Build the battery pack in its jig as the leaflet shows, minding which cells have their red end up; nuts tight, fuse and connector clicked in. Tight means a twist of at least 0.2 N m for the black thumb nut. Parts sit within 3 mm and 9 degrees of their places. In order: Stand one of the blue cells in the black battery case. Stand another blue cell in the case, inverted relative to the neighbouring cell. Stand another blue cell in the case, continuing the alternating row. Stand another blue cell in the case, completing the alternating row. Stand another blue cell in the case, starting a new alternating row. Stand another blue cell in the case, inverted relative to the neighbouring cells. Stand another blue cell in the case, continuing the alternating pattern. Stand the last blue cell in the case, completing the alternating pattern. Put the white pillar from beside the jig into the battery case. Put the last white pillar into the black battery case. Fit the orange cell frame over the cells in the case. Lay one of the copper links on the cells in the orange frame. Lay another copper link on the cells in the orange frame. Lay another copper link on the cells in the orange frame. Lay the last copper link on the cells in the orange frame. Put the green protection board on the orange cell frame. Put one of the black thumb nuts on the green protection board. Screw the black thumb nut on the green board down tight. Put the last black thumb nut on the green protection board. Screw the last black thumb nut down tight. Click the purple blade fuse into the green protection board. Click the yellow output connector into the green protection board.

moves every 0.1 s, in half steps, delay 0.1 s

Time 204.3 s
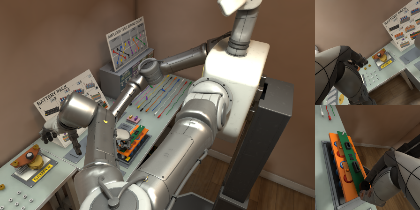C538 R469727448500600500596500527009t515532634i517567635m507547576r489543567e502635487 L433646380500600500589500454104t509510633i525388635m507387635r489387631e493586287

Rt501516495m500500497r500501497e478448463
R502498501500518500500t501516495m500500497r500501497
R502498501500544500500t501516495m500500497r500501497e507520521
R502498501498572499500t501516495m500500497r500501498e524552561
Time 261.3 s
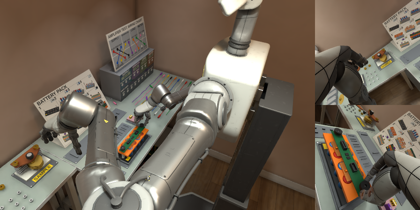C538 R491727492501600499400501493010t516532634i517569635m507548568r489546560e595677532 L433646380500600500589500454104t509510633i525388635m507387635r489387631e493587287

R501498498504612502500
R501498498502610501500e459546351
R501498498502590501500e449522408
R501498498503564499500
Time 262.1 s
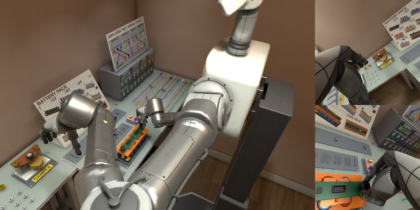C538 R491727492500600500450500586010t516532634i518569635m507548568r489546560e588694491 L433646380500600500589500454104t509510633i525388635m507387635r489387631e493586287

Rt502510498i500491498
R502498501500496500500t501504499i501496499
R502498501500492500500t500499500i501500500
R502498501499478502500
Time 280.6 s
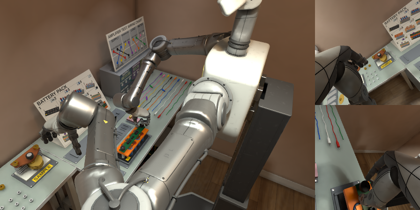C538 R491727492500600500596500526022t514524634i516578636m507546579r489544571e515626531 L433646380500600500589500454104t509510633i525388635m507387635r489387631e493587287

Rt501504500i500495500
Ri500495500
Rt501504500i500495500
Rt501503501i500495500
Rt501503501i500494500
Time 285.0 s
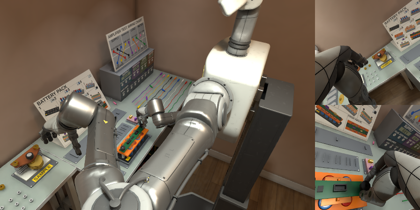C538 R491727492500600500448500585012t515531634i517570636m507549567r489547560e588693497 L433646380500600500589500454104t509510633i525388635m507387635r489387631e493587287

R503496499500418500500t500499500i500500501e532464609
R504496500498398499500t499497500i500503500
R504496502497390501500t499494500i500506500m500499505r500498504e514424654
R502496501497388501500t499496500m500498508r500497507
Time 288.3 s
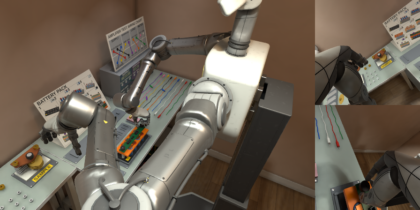C538 R491727491500600500597500526016t515527634i516573635m507547580r489544571e515625531 L433647380500600500589500454104t509510633i525388635m507387635r489387631e493587287

Rt500503500i500495500
Rt500503500i500495500
Rt501503501i500499500
Rt500503499i501494498
Rt501509497i502488496m500500497r500500497
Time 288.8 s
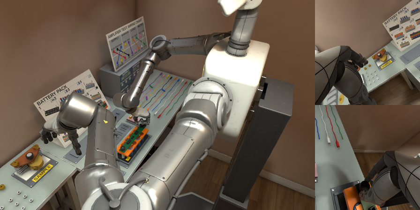C538 R491727492500600500597500526011t515530634i516569636m507547580r489544571e515625531 L433646380500600500589500454104t509510633i525388635m507387635r489387631e493587287

Rt501515495i503482494
Rt501516495m500500496r500500497
R502498501500508500500t501516496m500500497r500500497
R502498501500532500500t501516496m500500497r500500497
R502498501500560500500t501515496m500500497r500500497
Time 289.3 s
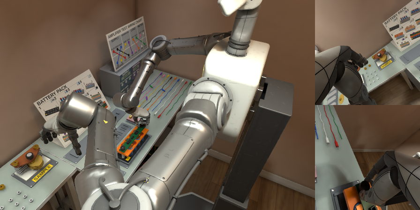C538 R491727491500600500598500521009t516532634i517568635m507547575r489544567e515626531 L433646380500600500589500454104t509510633i525388635m507387635r489387631e493587287

R502498501500586500500t501515495m500500497r500501497e534508536
R502498501500602500500t501515495m500500497r500501497
R502498501499610502500t501515495m500500497r500501497
R504498502499612502500t501516496m500500497e567506564
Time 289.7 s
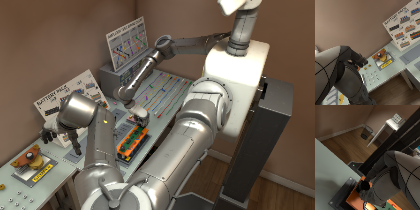C538 R491727491500600501591500459009t516532634i517567635m507547571r489545563e522627539 L433647380500600500589500454104t509510633i525388635m507387635r489387631e493587287

R504498502497612501500t501515496m500501497r500501498
R504498502497612501500t501516496e579498563
R504498502499612502500t501516496m500501499r500501499
R504500502499610502500t501516496
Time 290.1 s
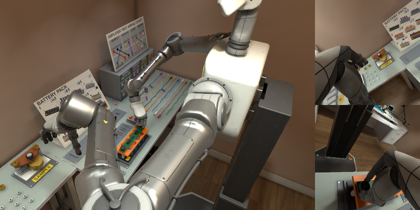C538 R491727491500600501533501406010t515532634i517567635m507548568r489546560e537628552 L433646380500600500589500454104t509510633i525388635m507387635r489387631e493588287

R505500504499600502500t501516495
R506500501496590503500t501515495e587528531
R505500498496586503500t501515495e619580516
R506498496498590504500t501515495
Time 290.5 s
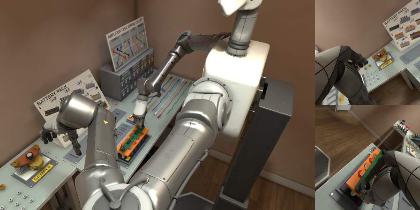C538 R491728492501600501464501407010t515532634i517567635m507548568r489546560e553628561 L433647380500600500589500454104t509510633i525388635m507387635r489387631e493588287

R506498496498594504500t502516496
R506498496500602504500t502517495
R505500498501610503500t502516496
R505498498501614503500t502516495
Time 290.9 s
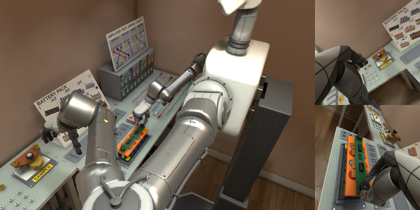C538 R491728491501600500418501443010t515531634i517567635m507548568r489546560e581655554 L433646380500600500589500454104t509510633i525388635m507387635r489387631e493587287

R504498497503614504500t502516496
R504498497503612504500t502516495e530610346
R504498497502612501500t502516495
R504500497502612501500e477572342
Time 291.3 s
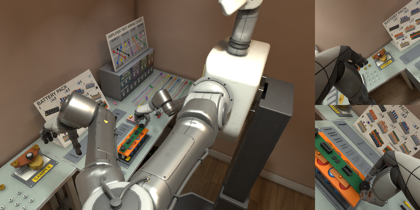C538 R491728492500600499405500531010t516532634i517567635m507548568r489546560e595681526 L433646380500600500589500454104t509510633i525388635m507387635r489387631e493587287

R504498497502606501500
R502498496504580502500e459530396
R502498496503552499500e463510449
R503498499503526499500
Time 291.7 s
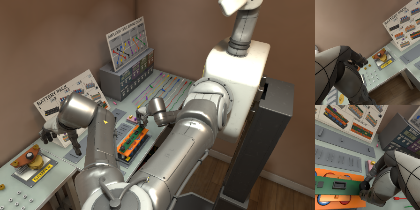C538 R491728492500600500444500583010t516532634i517568635m507548568r489546560e590692498 L433647379500600500589500454104t509510633i525388635m507387635r489387631e493587287

hold
hold
hold
R503498499500496500500t501510498i501489497
R503498499500490500500t500502499i500497499
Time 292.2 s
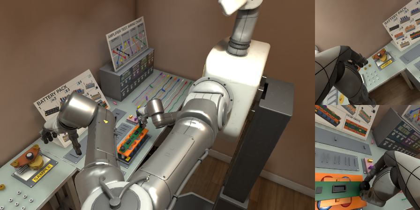C538 R491728492500600501450499586010t516532634i517567635m507548568r489546560e587693496 L433646380500600500589500454104t509510633i525388635m507387635r489387631e493587287

R503498499500474500500t500499500i500501500
R503498499500452500500e521484566
R502496501498422499500t500499500
R502496501497400501500t500499500i501500500
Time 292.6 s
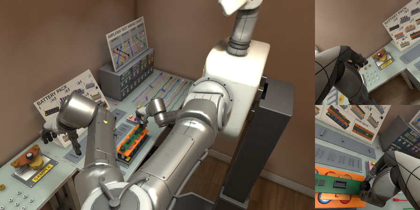C538 R491728491500600501434499575012t515531634i517570636m507548568r489546560e590691503 L433646380500600500589500454104t509510633i525388635m507387635r489387631e493587287

R504496502497392501500t499496500i500502500e519428649
R504496502497390501500t499493500i500507499m500499505r500498504
R504496502497388501500t499494500m500499506r500499506
R502496501496388500500t500498500m500500506r500499506
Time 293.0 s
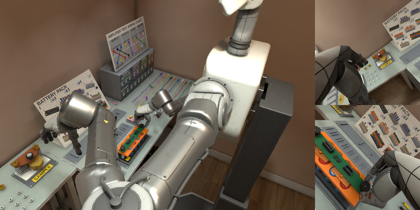C538 R491727491500600502400500509018t515526634i517573636m507548569r489546561e593677532 L433646380500600500589500454104t509510633i525388635m507387635r489387631e493587287

R502496501496388498500i499501500m499500506r500499506
R501496503496392498500m499500506r500499505
R503494504496402498500e361338575
R502494505496414498500m500500502
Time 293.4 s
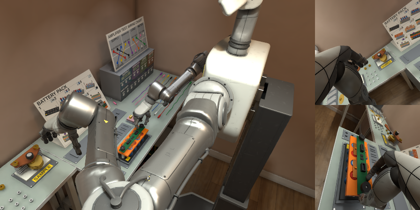C538 R491728490500600502425501434022t514524634i516578635m507547578r489544570e577651557 L433646380500600500589500454104t509510633i525388635m507387635r489387631e493587287

R501496507498422499500m500500501
R499496506499426497500e370396484
R500494504501426498500m500500501e421464475
R504494497499420497500
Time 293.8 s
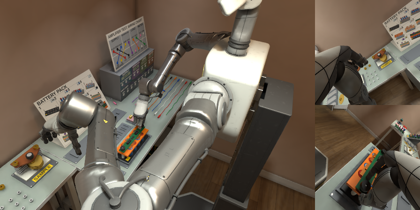C538 R491728492499600501469501405022t514524634i516578635m507547579r489544571e549623561 L433646380500600500589500454104t509510633i525388635m507387635r489387631e493587287

R504496497499408497500
R501496498499396497500
R501498498499388497500
R501498498502388496500e415508428
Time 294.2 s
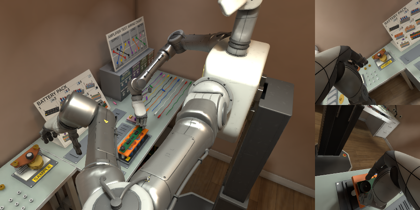C538 R491727492499600500539501408022t514524634i516578635m507547580r489544571e538626553 L433646380500600500589500454104t509510633i525388635m507387635r489387631e493587287

R499498497503388499500
R501498498503388499500e426494428
R503500499503388499500
R502498501503396499500
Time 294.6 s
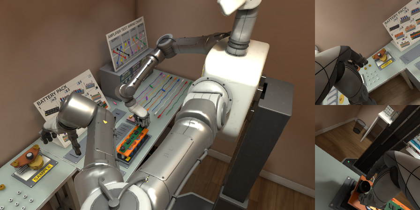C538 R491727491499600499594500465022t514524634i516578635m507547580r489544571e523627540 L432647380500600500589500454104t509510633i525388635m507387635r489387631e493587287

R503498499503420499500e462492455
R502498501503450499500
R502500501503476499500
hold
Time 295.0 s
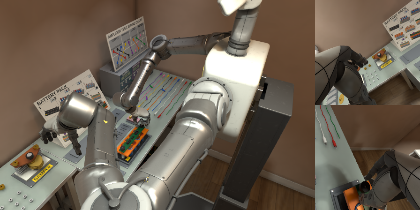C538 R491727491500600500598500520022t514524634i516578635m507547580r489544571e515625531 L433646380500600500589500454104t509510633i525388635m507387635r489387631e493587287

R503498499500498500500
hold
hold
R502498501t500501500i500499500
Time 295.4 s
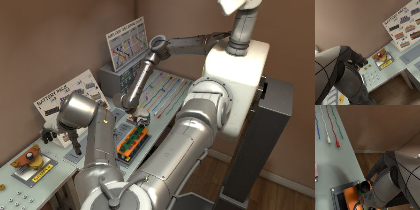C538 R491728491501600500596499527022t514524634i516578635m507547580r489544571e514625531 L433646380500600500589500454104t509510633i525388635m507387635r489387631e493587287

Rt500503500i500496500
Rt500503500
Rt500503500i500496500
Rt500503500i500496500
Ri500496500
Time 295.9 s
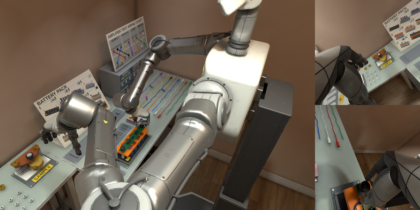C538 R491728491500600500596499527017t515527634i516574635m507547580r489544571e514625531 L433647380500600500589500454104t509510633i525388635m507387635r489387631e493587287

Rt500503500i500496500
Ri500496500
Rt500498500i500496500
Rt500502500i500498500
Rt501515496i502486495m500500498r500500499
Rt502527491i504474490m500500496r500500497
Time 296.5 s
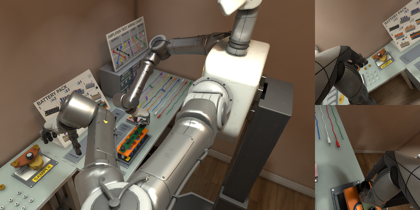C538 R491727492500600500596499527013t515529634i517569636m507547580r489544571e514625531 L433646380500600500589500454104t509510633i525388635m507387635r489387631e493587287

R502498501500508500500t503533487i505469486
R502498501500532500500t503532488m500500497r500500497
R502498501499560502500t503532488m500500497r500500497
R503498504499584502500t503531488i503469486m500500497r500500497e531508537
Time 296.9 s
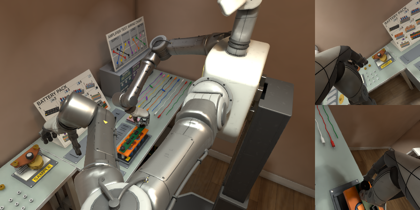C538 R491728491501600500599499512009t516532633i520568635m507547576r489544567e515626531 L433647380500600500589500454104t509510633i525388635m507387635r489387631e493587287

R503498504500596500500t503531488m500500497r500501497
R503498504500602500500t503531488m500500497r500501497
R504498502499604502500t504531487m500500497r500501497e561506558
R504498502499604502500t503531487m500500497r500501497
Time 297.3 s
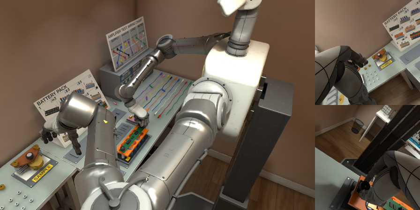C538 R491728491500600501584500445009t516532634i517568635m507547571r489545563e524628541 L433646380500600500589500454104t509510633i525388635m507387635r489387631e493587287

R504498502499604502500t504532487m500501497e571498559
R504498502499604502500t503531488r500501499
R504500502499602502500t503531487m500501499e570488552
R503500504499596502500t503531487
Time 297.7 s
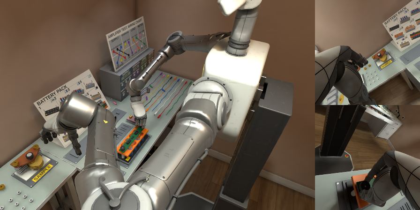C538 R491728491500600502524502403010t516532634i517568635m507548568r489546560e538627553 L433647380500600500589500454104t509510633i525388635m507387635r489387631e493587287

R504500502498590504500t503531487e563498535
R504498500496572503500t503531488e575526528
R507498499496554503500t503531488
R504498500499532502500t503532487i505470486
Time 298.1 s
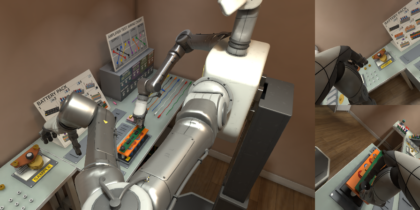C538 R491728491501600501467501406010t515532634i517567635m507548568r489546560e552627561 L433647380500600500589500454104t509510633i525388635m507387635r489387631e493587287

R504498500499514502500t503532487
Rt504531487
Rt504531487
R505498498499502502500t504534486i504467485
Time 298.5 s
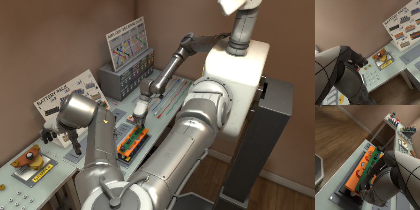C538 R491728491500600500458500409010t516532634i519567635m507548568r489546560e558631562 L432647380500600500589500454104t509510633i525388635m507387635r489387631e493587287

R505498498500530500500t505538483i505464481
R506500496500564500500t505539482i505463481
R505498498499578502500t505539482i506464481
R504498500499566502500t505539482
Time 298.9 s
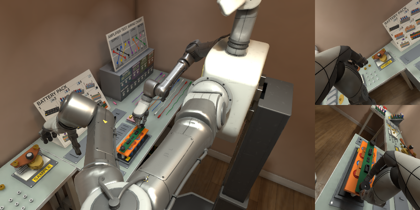C538 R491728491501600500434501425010t515532634i518567635m507548568r489546560e568640561 L432647380500600500589500454104t509510633i525388635m507387635r489387631e493587287

R504498502501546503500t505539482
Rt505539482
Rt505538483
Rt505537483
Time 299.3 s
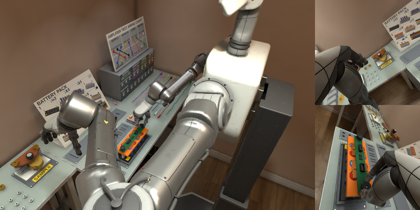C538 R491728491500600500416500445008t516533633i517567635m507548568r489546560e581655554 L433646379500600500589500454104t509510633i525388635m507387635r489387631e493587287

Rt505538482
Rt502522493i503479492
R501498503500498500500t500502500i500498500
R501498503500486500500t500499500i500501500
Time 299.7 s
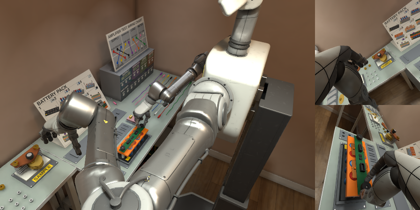C538 R491728491500600500416500445009t516533633i517567635m507548568r489546560e582655554 L433646380500600500589500454104t509510633i525388635m507387635r489387631e493587287

R502500501500464500500
R502500501500454500500t500500499
R501498503500458500500i500500499
R501496503500470500500t499497500i500504500
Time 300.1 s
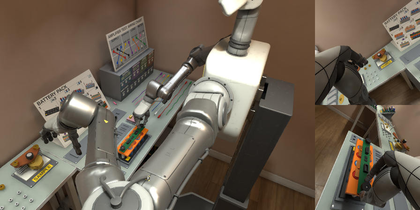C538 R491728491500600500432500426013t515529633i517569635m507548568r489546560e574647559 L433646380500600500589500454104t509510633i525388635m507387635r489387631e493587287

Rt499494500i500509500m500499505r500498505
Rt499494501i499508501m500498508r500497507
Rt499497500i499504500m500498508r500498507
Rm500500506r500499505
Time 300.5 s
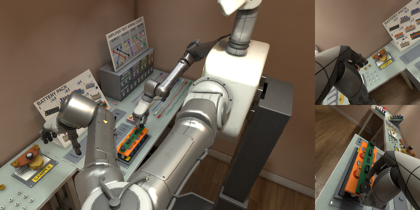C538 R491728491500600500440500420022t514523634i517577635m507546574r489544566e568640561 L433647380500600500589500454104t509510633i525388635m507387635r489387631e493587287

Rt501504500i500498500m500501505r500500504
R502500501i500496500
Rt501504500
Rt501503500i500496500
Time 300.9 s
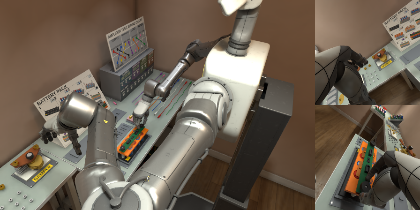C538 R491728491500600500440500420019t515526634i516576635m507547580r489543571e568640561 L433646380500600500589500454104t509510633i525388635m507387635r489387631e493587287

Rt501503500i500496500
Ri500496500
Rt501503500i500496500
Rt500498500i500496500
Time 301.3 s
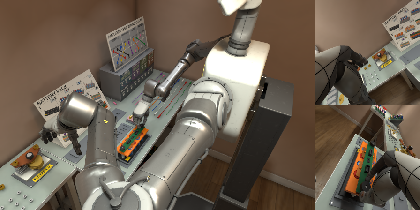C538 R491728491500600500440500420013t515529634i517571635m507547580r489544571e568640561 L433646380500600500589500454104t509510633i525388635m507387635r489387631e493587287

Ri500496500
Rt500506499i500495499
Rt502522494i503480493m500500497r500500498
Rt504535487i506468485r500500497
R503500499500520500500t503534486i506468484m500500496r500500497
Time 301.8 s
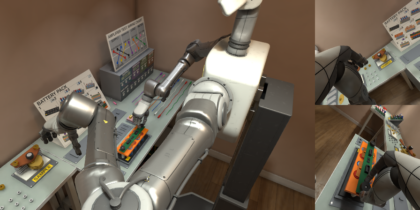C538 R491728491500600500440500420011t515530634i517567635m507547580r489544571e568640561 L433646380500600500589500454104t509510633i525388635m507387635r489387631e493587287

R504500497500562500500t504537484i507465482m500500497r500500497
R504498500500594500500t504539482i506465481m500500497r500500497
R504498502501600503500t505540482i506466482m500500497r500500497
R501498507503578504500t504537483i506466482m500500497r500501497
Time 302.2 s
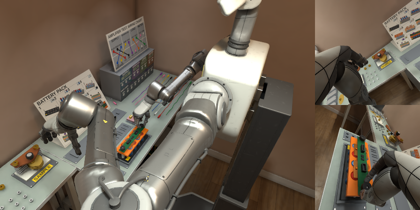C538 R491728491501600500415501448007t516533633i518565634m507547575r489544566e582656553 L433646380500600500589500454104t509510633i525388635m507387635r489387631e493587287

R500498509503542504500t504536484m500500497r500501497
Rt504535484m500500497r500501497
Rt504536483m500500497
Rt504536483m500500497r500501498
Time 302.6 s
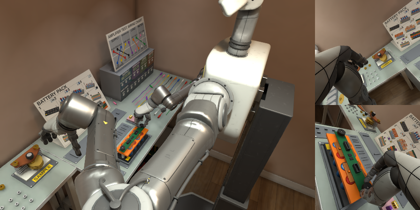C538 R491728490500600500402500481007t516533633i518565634m507547571r489545562e591669542 L433647379500600500589500454104t509510633i525388635m507387635r489387631e493586287

R502498510502500501500t502521493i502480492m500500499r500501500
R502498510502496501500t500502500i500498500m500500502r500500501
R502498510502490501500t500499500i501500500m500500502r500499501
R501498512500480500500i500500499
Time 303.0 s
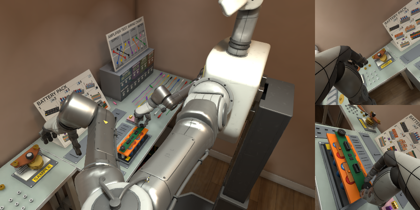C538 R491728490500600500402500479008t516532634i518566635m507547569r489546561e591669542 L433646379500600500589500454104t509510633i525388635m507387635r489387631e493586287

R502498510500472500500t500500499
R501498507500470500500t500499500i499499500
R502498505500476500500t499496500i500502500
Rt498492500i499507500m500500504r500499504
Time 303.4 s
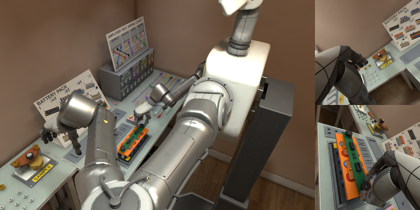C538 R491728491500600500406500465011t515531633i518569635m507547571r489545562e587663548 L433646380500600500589500454104t509510633i525388635m507387635r489387631e493587287

R504498502500496500500t499492501i499509500m500500506r500499506
Rt499497500i498507500m500500506r500499506
Ri499501500m500500505r500500505
Rt500501500
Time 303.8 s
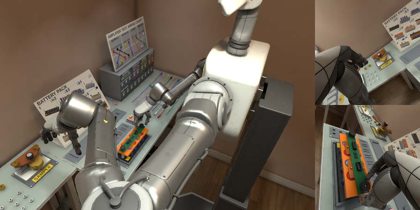C538 R491728492500600500409500458023t514523634i517577635m507547576r489544567e586661550 L433646380500600500589500454104t509510633i525388635m507387635r489387631e493587287

Rt500501500i500500501m499500502r500500502
Rt501504500i500497500
Rt501504500i500495500m500500501
Ri500494500
